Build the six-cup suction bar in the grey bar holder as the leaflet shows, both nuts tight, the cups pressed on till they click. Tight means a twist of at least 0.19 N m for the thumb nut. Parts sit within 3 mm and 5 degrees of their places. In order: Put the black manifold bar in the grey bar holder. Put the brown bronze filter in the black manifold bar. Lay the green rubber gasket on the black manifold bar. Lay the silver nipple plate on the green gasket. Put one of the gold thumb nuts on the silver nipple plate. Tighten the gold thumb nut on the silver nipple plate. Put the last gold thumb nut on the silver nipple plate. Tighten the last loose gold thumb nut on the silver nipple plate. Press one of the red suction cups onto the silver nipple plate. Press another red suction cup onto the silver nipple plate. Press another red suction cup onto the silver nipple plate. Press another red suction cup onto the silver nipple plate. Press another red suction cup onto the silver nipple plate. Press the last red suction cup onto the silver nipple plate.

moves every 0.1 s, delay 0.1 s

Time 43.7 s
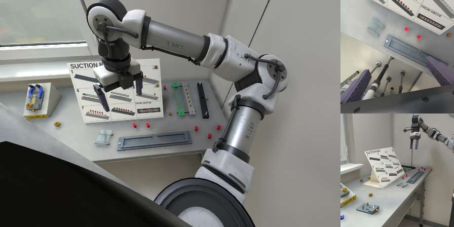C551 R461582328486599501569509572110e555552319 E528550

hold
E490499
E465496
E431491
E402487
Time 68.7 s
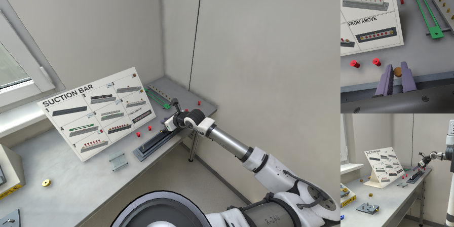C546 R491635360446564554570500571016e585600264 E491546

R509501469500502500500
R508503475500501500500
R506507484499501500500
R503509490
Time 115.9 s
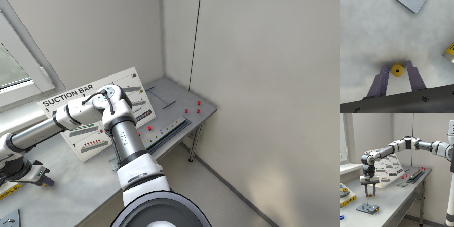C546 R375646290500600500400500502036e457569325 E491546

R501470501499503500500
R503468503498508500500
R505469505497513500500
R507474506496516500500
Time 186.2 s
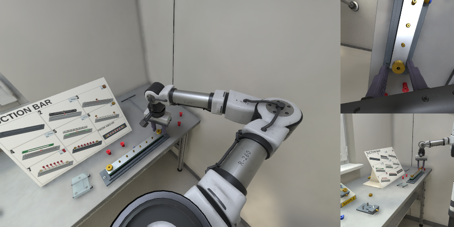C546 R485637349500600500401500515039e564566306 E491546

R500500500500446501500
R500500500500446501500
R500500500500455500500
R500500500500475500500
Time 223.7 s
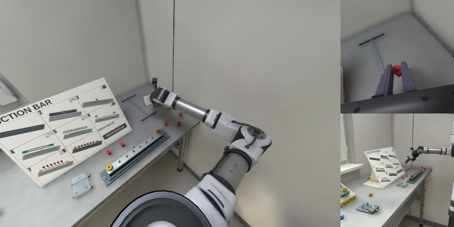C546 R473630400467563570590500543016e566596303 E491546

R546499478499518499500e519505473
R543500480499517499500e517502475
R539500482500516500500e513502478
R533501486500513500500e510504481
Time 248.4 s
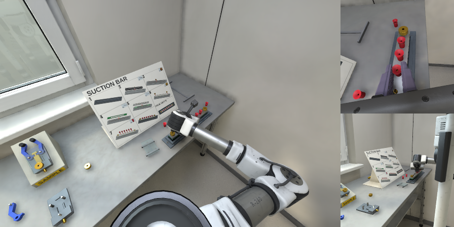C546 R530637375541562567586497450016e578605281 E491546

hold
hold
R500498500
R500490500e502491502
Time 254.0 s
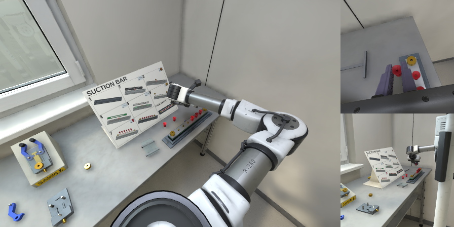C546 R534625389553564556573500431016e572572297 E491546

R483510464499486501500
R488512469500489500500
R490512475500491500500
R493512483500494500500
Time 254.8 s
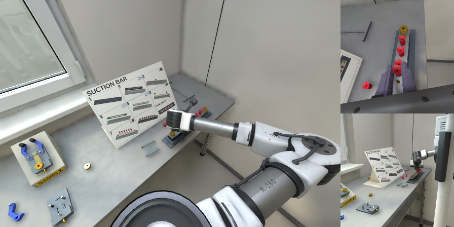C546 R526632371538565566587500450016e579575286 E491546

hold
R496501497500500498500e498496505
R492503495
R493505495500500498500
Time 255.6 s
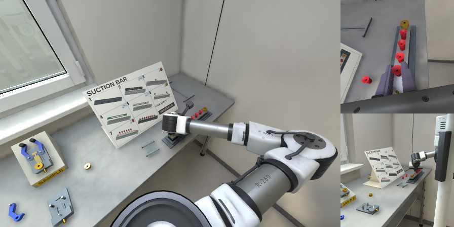C546 R523635369540564566587498450016e578576289 E491546

R501506500
R501507500
R500506500
R500505500
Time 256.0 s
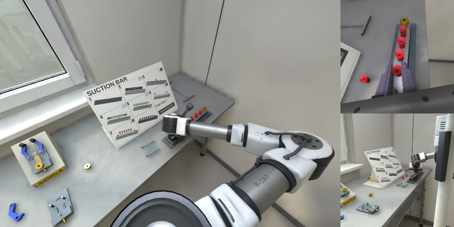C546 R523637369540563566587498450016e578577289 E491546

R500505500
R500505500
hold
R500505500499500500500
hold
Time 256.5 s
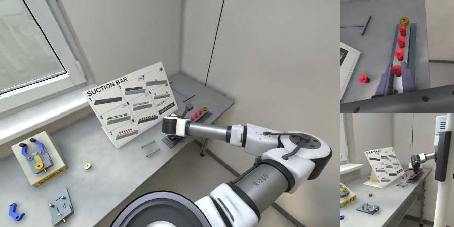C546 R523638369540563567587498450016e577577290 E491546

hold
R500503500
R500502500499500501514
R500501500
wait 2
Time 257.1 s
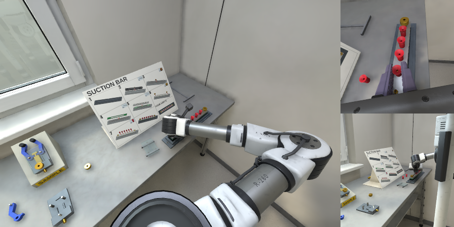C546 R523638369540563566587498450030e577577289 E491546

R500498500
R500490500
R499482500500500500504
R496476501500501500500
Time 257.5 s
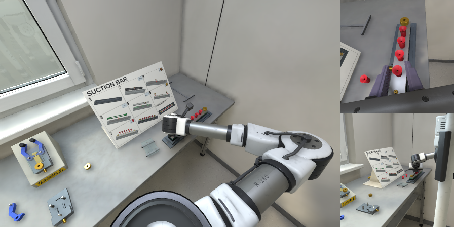C546 R523635369540564566587498450034e578575289 E491546

R490476502499503500500e492487512
R477487506498508501500e481496532
R465500509498511503500e467498548
R461508509498512503500e460490551
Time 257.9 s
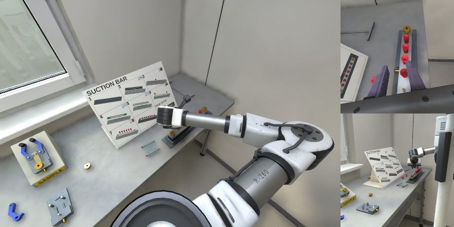C546 R516627371544565562583498444034e570572300 E491546

R465509507498511502500e459482544
R471508506499509502500e462482534
R477509505499508502500e470488525
R485510503499505502500e480498516
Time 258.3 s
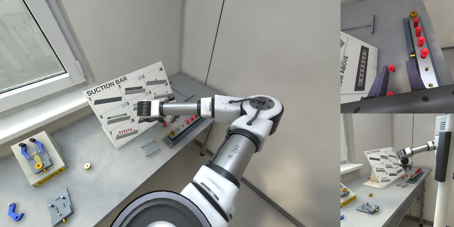C546 R502631373550568553573500432034e554565315 E491546

R492510502
R497507501500501500500
hold
hold
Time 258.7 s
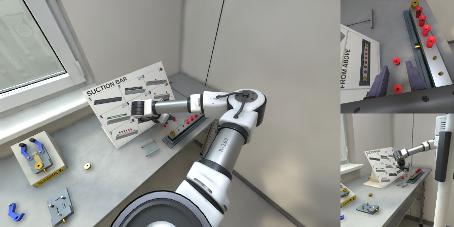C546 R499635374552569551570500429034e551567318 E491546

R500500500
R501501501
R507509508
R513517514
R514522515500500501500
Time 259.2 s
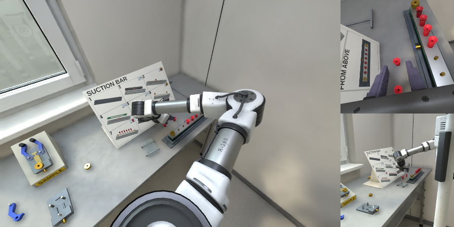C546 R501637376552569551570500429034e552569318 E491546

R511522513
R508519509
R505515505
R502509502
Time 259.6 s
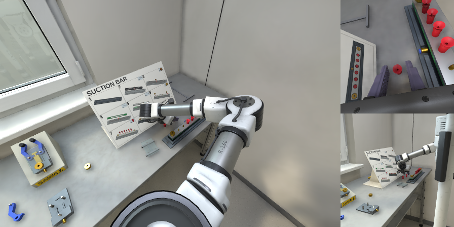C546 R505646381551569551570500429034e553573317 E491546

R500504501
R500501500
hold
R500500500500500500466
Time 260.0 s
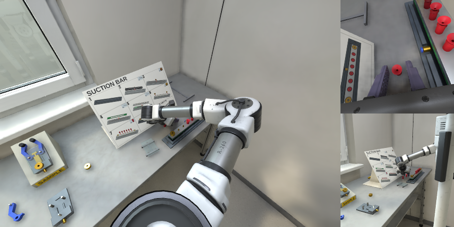C546 R505647382551569551570500429034e553574317 E491546

hold
hold
hold
hold
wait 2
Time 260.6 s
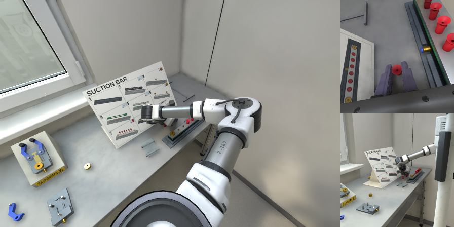C546 R505647382551569551570500429017e553574318 E491546

hold
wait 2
R500492499
R501484498
R503475495500499500500
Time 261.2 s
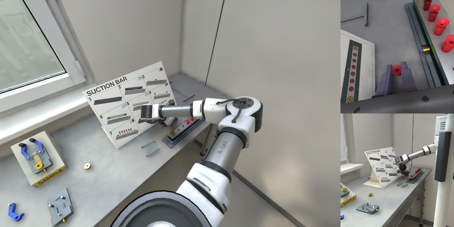C546 R505644381551569551571500429016e554572317 E491546

R505471490500497500500
R510476480499493500500
R515485472499489500500
R518490473500488500500
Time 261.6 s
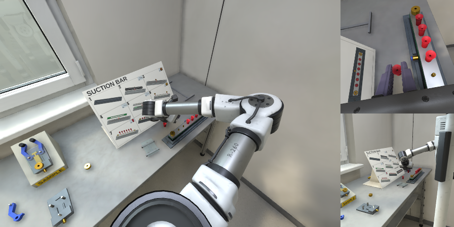C546 R510635373546570555577500436016e562564308 E491546

R518490478500489500500
R518491484500491500500e521484466
R517494488500493500500e516485470
R513500492499495500500e511494479
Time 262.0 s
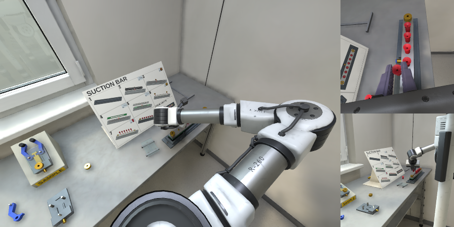C546 R517631366538569562585500448016e572557294 E491546

R508505495e508501488
R504505498e505503495
Re501500499
hold
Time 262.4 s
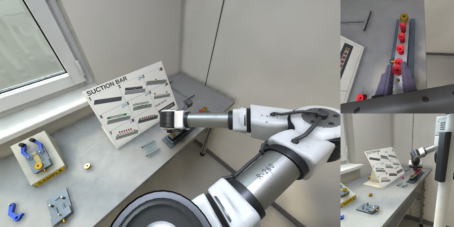C546 R519632365536570562586500450016e574558291 E491546

hold
R496501497501500500500
R492502494
R492504495501500499500
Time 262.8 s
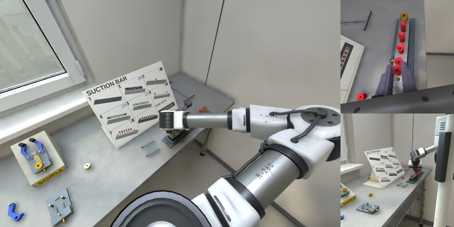C546 R518632364536569562586500450016e573558292 E491546

R495505497
R498506499
R500505499
R500505500
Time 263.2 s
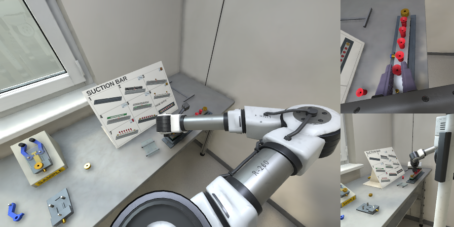C546 R517634363537569563586499450016e572560293 E491546

R500506500
R500506500
R500506500
R500505500
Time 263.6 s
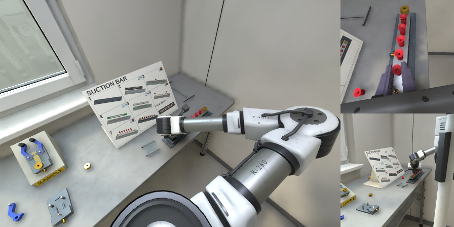C546 R517637363537568563586499450016e572561294 E491546

R500505500
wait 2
R500503500
R500501500499500501515
R500501500499500501514
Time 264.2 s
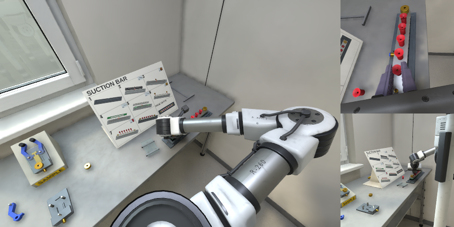C546 R516637363537568563586499450016e572562295 E491546

hold
hold
R500498500
R500490500
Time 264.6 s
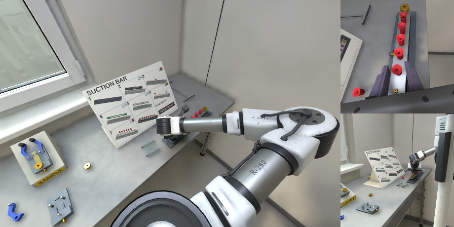C546 R517637363537569563586500450030e572562294 E491546

R499481500500500500504
R494476500
R486476500e492486506
R471487500e484492522
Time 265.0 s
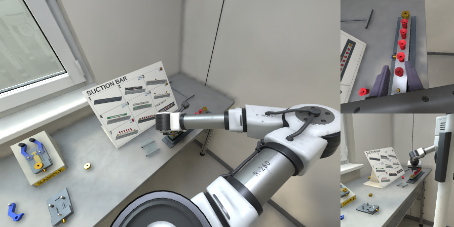C546 R515629363537569563586500450030e571556294 E491546

R458500500e474504538
R455508500e470512542
R458509500e470512538
R465508499e474509530
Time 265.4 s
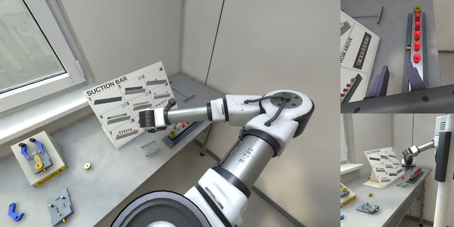C546 R498629362537569563586500450034e559560309 E491546

R471509500499500501500
R481510500
R489511500
R496507500
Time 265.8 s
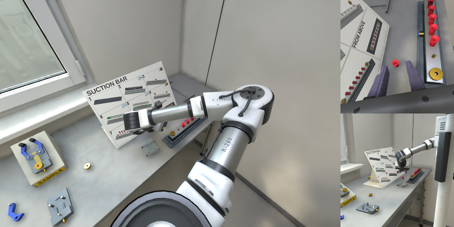C546 R488633362536570562586500450034e552564317 E491546

hold
hold
R505509509
R510517518
